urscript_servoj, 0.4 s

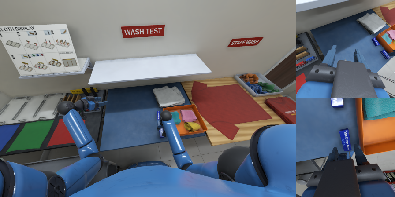R joints -11 -5 110 0 -105 12, 395 -154 876, 0 0 -100, -1 -100 0, 52. L joints 26 12 115 45 -97 -46, 565 278 1095, 61 -48 -62, -62 -79 0, 58. Torso joints 752. Base. Head -6 52. Camera 105 -8 1671, 61 -7 -79, -11 -99 0
servoj([-0.1934, -0.0911, 1.9271, -0.0020, -1.8319, 0.2030]) # right
rq_move(114) # right
servoj([0.4560, 0.2157, 2.0133, 0.7886, -1.6853, -0.7983]) # left
rq_move(98) # left
set_torso([0.752])
set_base([0.000, 0.000, 0.0000])
set_head([-0.1058, 0.9063])

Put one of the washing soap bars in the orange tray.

servoj([-0.1870, -0.0972, 1.8787, -0.0017, -1.7776, 0.1965]) # right
rq_move(122) # right
set_base([0.000, 0.000, 0.0003])
set_head([-0.1047, 0.9077])
